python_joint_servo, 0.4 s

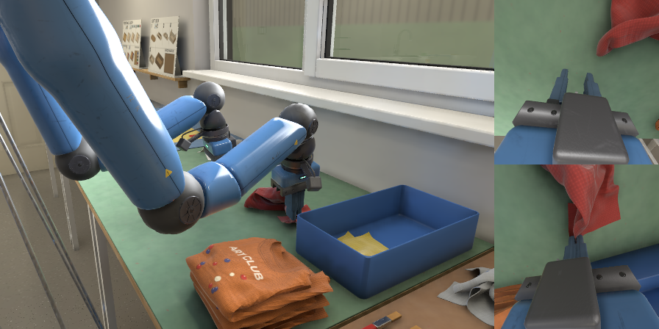R joints -15 20 89 7 -99 -69, 565 -61 824, 14 17 -98, 99 -10 12, 3. L joints -10 9 109 -2 -109 -1, 498 146 843, 15 0 -99, -18 -98 -3, 33. Torso joints 638. Base. Camera 41 -688 1209, 51 80 -32, 84 -54 0
right.servo_j([-0.253, 0.346, 1.561, 0.129, -1.729, -1.200])
right.gripper.move(0.003)
left.servo_j([-0.179, 0.154, 1.902, -0.028, -1.905, -0.018])
left.gripper.move(0.033)
torso.move(0.638)
base.move(0.000, 0.000, 0.000)

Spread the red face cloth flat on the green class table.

right.gripper.move(0.002)
left.servo_j([-0.212, 0.230, 1.789, -0.003, -1.894, 0.253])
